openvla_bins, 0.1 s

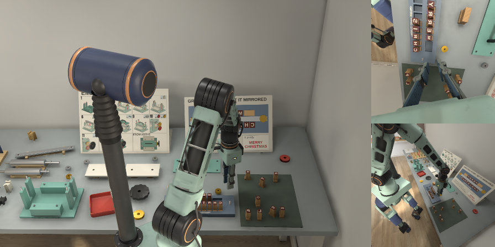R 166 225 1599, 4 82 57, -30 -54 79, 26. Base. Camera 2015, -4 -82 -58

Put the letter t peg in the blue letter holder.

147 122 135 127 114 118 48 128 128 128
